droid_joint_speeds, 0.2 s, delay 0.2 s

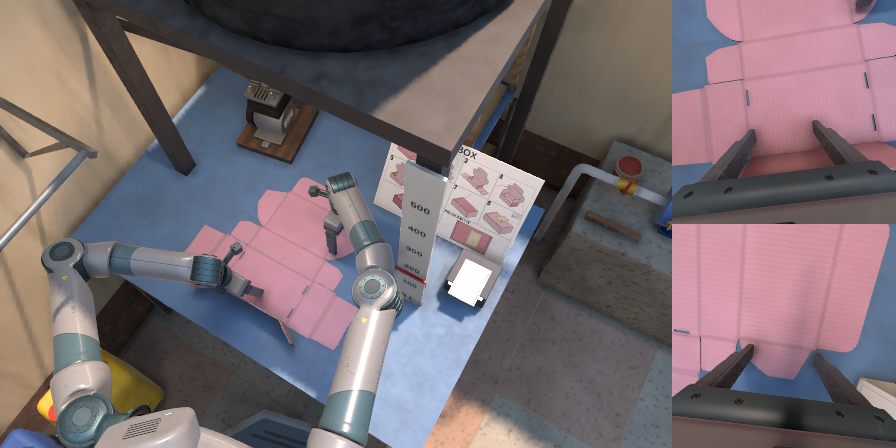R joints 87 5 -105 42 -77 80 -40, 767 -64 18, -7 2 -100, 97 -25 -7, 110. L joints 78 44 -94 124 62 -79 69, 544 172 17, 25 -6 -97, -24 -97 0, 104. Torso joints 620. Base. Camera 104 -349 1548, 41 19 -89, 29 -96 -7

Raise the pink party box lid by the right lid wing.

[0.02, 0.08, -0.01, 0.24, -0.02, -0.04, 0.15, 0.14, 0.00, 0.00, 0.00, 0.00, 0.00, 0.00, 0.00, 0.19, 0.000, 0.000, 0.000, 0.00]
